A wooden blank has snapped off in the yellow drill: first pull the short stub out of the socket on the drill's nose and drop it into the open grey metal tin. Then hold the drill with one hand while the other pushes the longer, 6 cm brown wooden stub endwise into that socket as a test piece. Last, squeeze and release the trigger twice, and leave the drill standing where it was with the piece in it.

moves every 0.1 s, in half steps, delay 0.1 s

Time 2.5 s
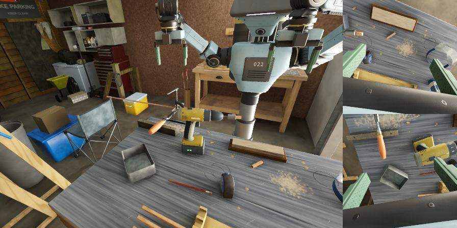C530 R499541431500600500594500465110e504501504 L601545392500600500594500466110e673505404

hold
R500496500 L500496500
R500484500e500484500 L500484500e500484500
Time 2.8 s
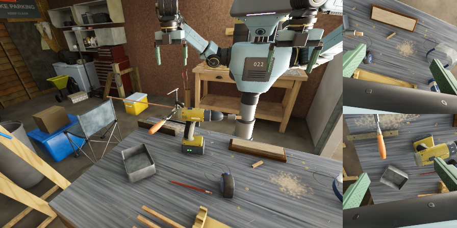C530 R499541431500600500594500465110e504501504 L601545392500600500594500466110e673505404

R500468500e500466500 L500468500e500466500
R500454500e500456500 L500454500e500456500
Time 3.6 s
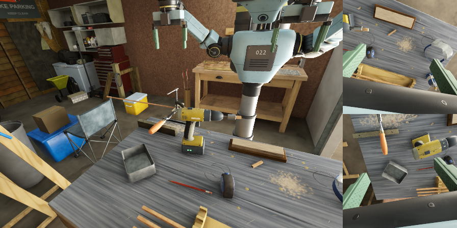C530 R499523431500600500594500465110e505486503 L601527392500600500594500465110e673490404

R500460500e500460500 L500462500e500462500
R500466500e498462501 L500466500e500462497
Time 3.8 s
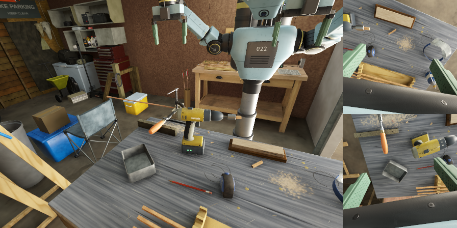C530 R499519431500600500594500465110e504481503 L601522392500600500594500466110e673485404

R500478500e495468503 L500478500e502468496
L499490498
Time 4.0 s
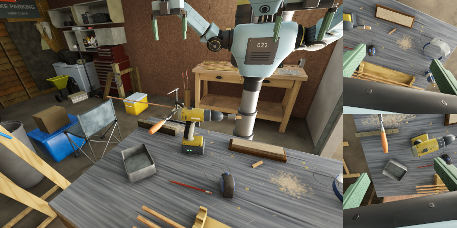C530 R499515431500600500594500465110e504477503 L601519392500600500594500466110e673481404

hold
L500500500
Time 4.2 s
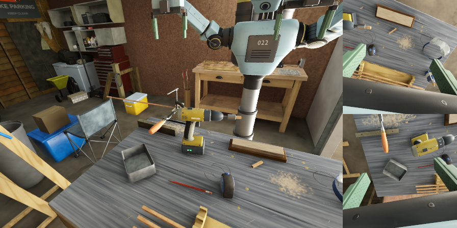C530 R499515431500600500594500465110e504475504 L601519392500600500594500466110e673479404

hold
hold
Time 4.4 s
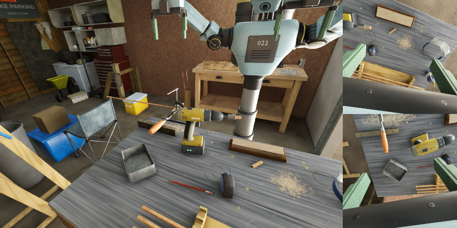C530 R499515431500600500594500465110e504475504 L601519392500600500594500466110e673479404

hold
R497498502
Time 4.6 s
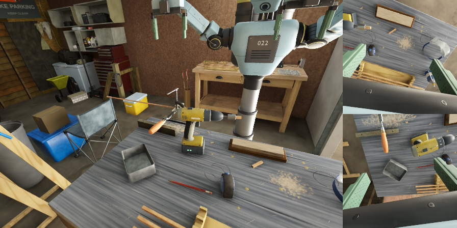C530 R499515431500600500594500465110e504475504 L601519392500600500594500466110e673479404

R489498508
R478498518497500500500
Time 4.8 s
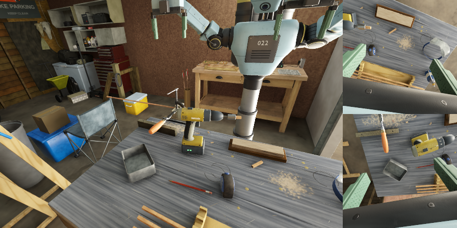C530 R498515431500600500594500465110e504475504 L601519392500600500594500466110e673479404

R471500528494500499500e491506533
R462500536494498499500e492508540
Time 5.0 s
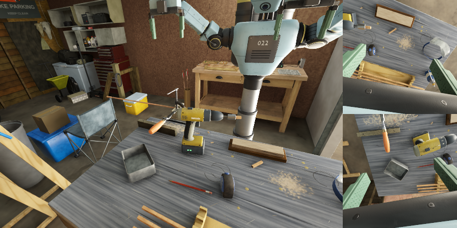C530 R496515433500600499594499465110e503476506 L601519392500600500594500466110e673479404

R457502543493498497500e488514545
R451508549495496496500e486522549
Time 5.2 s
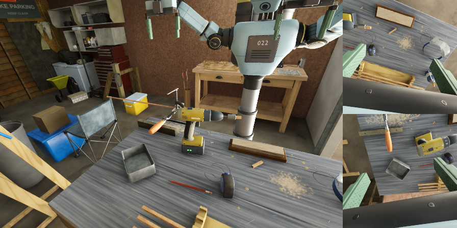C530 R491515438501600496594498465110e502477510 L601519392500600500594500466110e673479404

R449514553492494496500e485528555
R448522558491492494500e482536559
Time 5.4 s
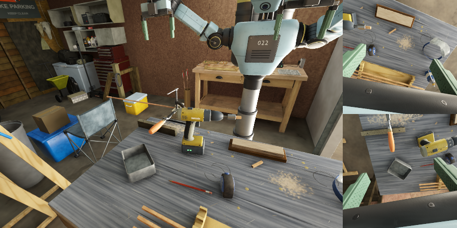C530 R486516443503600494594496467110e500479515 L601519392500600500594500466110e673479404

R452532560491490494500e481546560
R455542558490488492500e480554555
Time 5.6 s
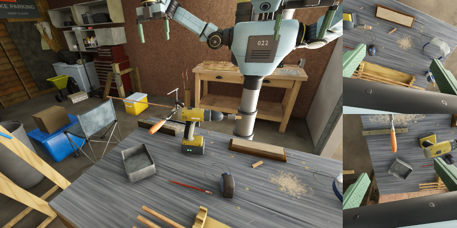C530 R480519449505599490595492470110e498483522 L601519392500600500594500466110e673479404

R462552551490484490500e480562551
R472562539489478488500e479570544
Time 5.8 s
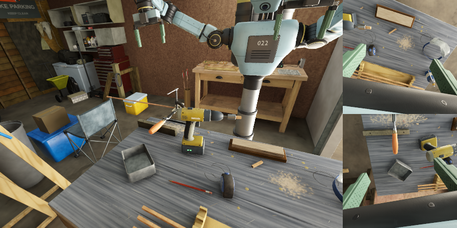C530 R476524456509599486596487476110e496489529 L601519392500600500594500466110e673479404

R482570527486472488500e480578534
R493576515485470489500e480584524
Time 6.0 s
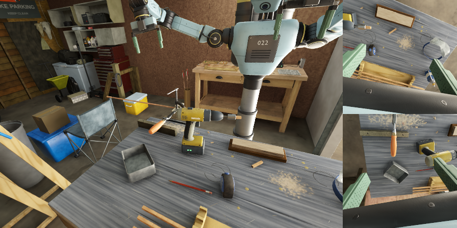C530 R473531460516597483597482486110e494497534 L601518392500600500594500466110e673479404

R503578500485466489500e482586513
R510576486484464487500e482582495
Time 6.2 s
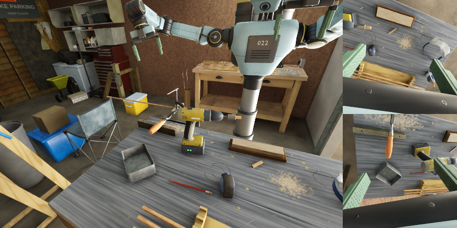C530 R473539461522595479597477499110e492506536 L601518392500600500594500466110e673479404

R514570471482464488500e482576481
R517562459480464489500e485574471
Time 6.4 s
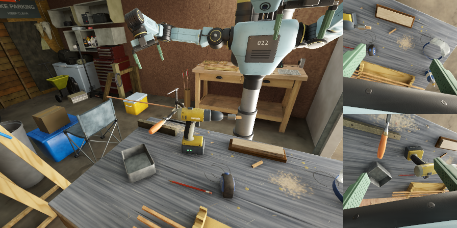C530 R474548458530592476595473514110e490516536 L601519392500600500594500466110e673479404

R523554450481462491500e486568459 Le500500500
R530548442483460493500e488560448
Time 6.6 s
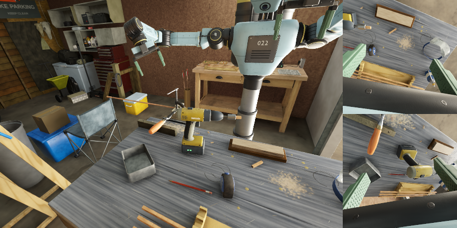C530 R476554454537589474591470529110e488524533 L601519392500600500594500466110e673479404

R538536432482458495500e490546441
R543530429483458500500e492536432
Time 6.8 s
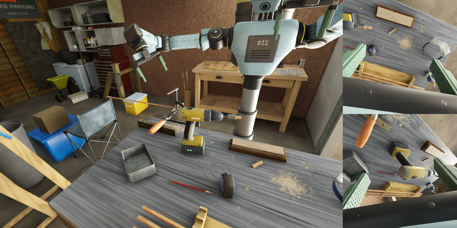C530 R480559447544586475584471545110e487530527 L601518392500600500594500465110e673479404

R545520425482458503500e495526430
R548512425483458504500e497514426
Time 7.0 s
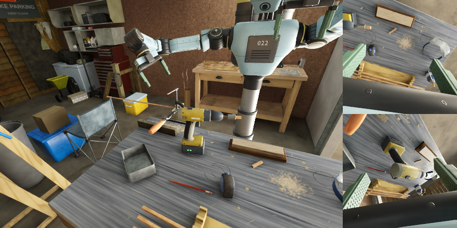C530 R484562439547585476576474560110e486535520 L601519392500600500594500466110e673479404

R548504430485458506500e500506427
R549498434487460509500e502498430
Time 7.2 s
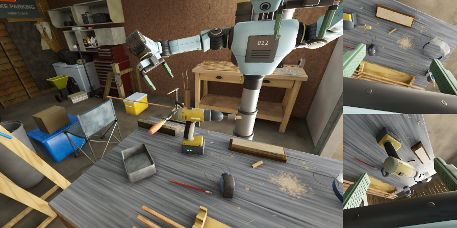C530 R489563431550584479565480573110e486536512 L601518392500600500594500466110e673479404

R545494439488462511500e505490433
R541488444488466511500e506486439
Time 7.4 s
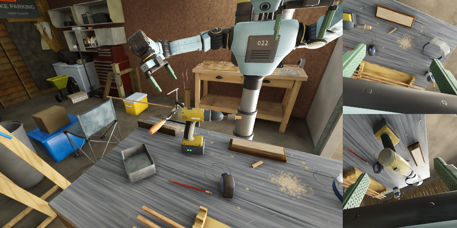C530 R495562423549585483554485583110e486536504 L601519392500600500594500466110e673479404

R537486452491470511500e508482448
R533486460491472511500e507476454
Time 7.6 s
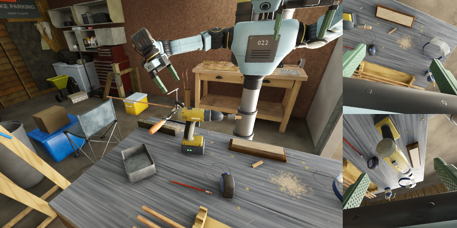C530 R499561418548587486543491590110e487535498 L601519392500600500594500466110e673479404

R528486466492476510500e508480465
R522488472494480509500e507480468
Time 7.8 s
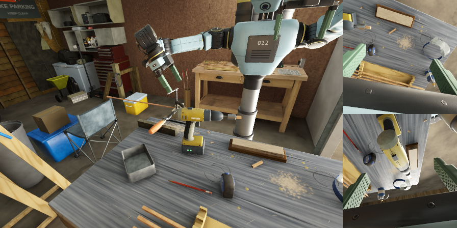C530 R503559413546588488534495594110e487532492 L601519392500600500594500466110e673479404

R517490479497484510500
R513490484497488507500
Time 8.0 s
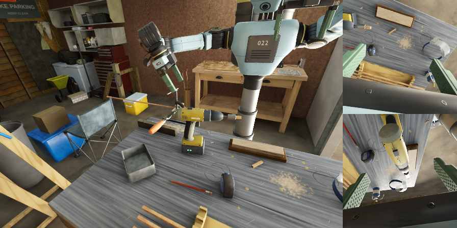C530 R505558411543590490527498596110e488530489 L601519392500600500594500466110e673479404

R509494491498492504500
R503498498
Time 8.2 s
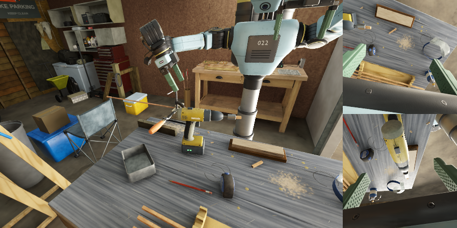C530 R506557409542590491523499597110e489529486 L601519392500600500594500465110e673479404

hold
R500500500
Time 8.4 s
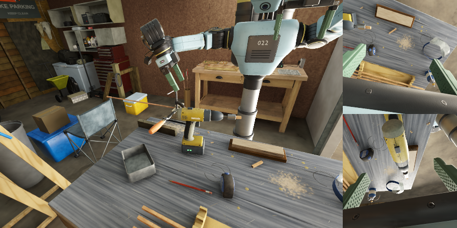C530 R506557409541591491523500597110e489529486 L601519392500600500594500466110e673479404

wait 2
R500520500 L496512501504490502500
R500542500500500500490 L490528502508480504460
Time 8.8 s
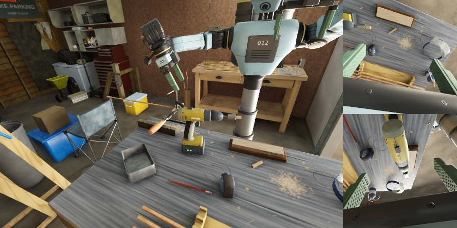C530 R506557409541591491523500597110e489529485 L601519392500600500594500466110e673479404

R499562498 L482544503515468507460
R499568498e498518511 L480556502519460509460
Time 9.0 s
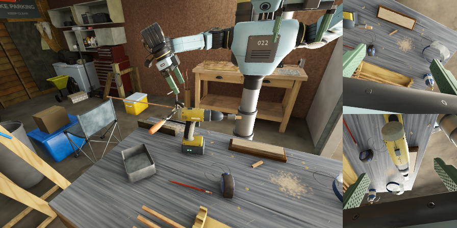C530 R506562409541591491523500597107e489531486 L600521392498600502596503473104e673480403

R500558500 L478564503520454511460
R501540502 L476566504521450512464
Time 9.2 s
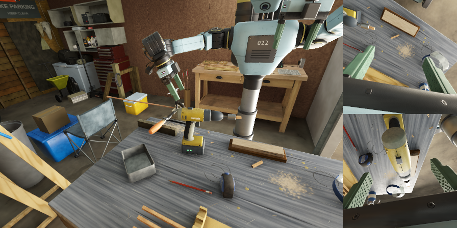C530 R506569409541591491523500597100e489533487 L597527393494599509599507487076e673484401

R501520502 L475566506521450512500e513530484
R500506500 L473566504521450512500e514528485
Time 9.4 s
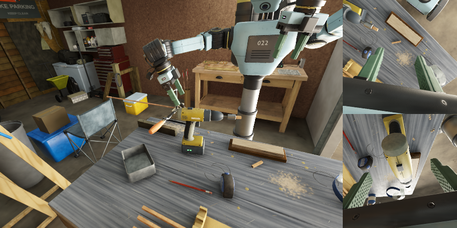C530 R506574409541591491523500597100e489535488 L594535393487598515599512507047e675488398

L472566502521450512500
L472566502522450511500
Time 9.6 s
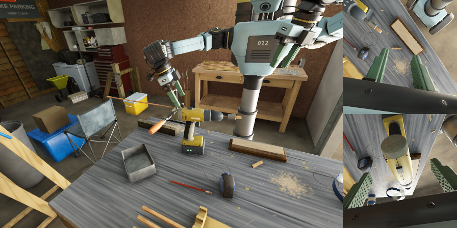C530 R506575409541591491523500597100e489535488 L592542393480596519595515527040e676491397

L474566501522450511500
L471566501521450512500
